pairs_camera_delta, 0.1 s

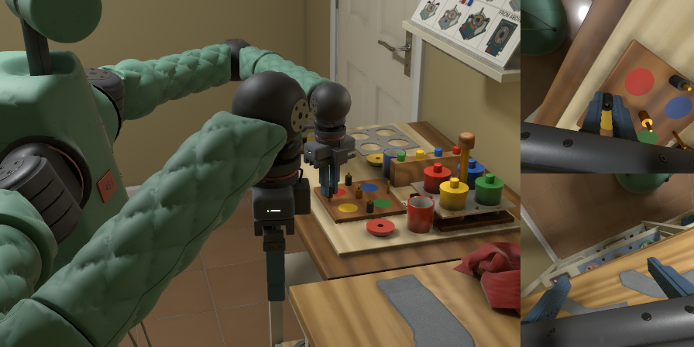R 18 115 887, 3 91 42, -1 -42 91, 110. L 157 36 1587, 3 91 42, 85 -25 47, 14. Base. Camera 1603, -4 -91 -42

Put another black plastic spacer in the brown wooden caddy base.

R: position x=+0 y=+0 z=+0 | L: position x=+1 y=+5 z=+2 grip=-6 | base forward=+0 left=+0 turn_left=+0.0
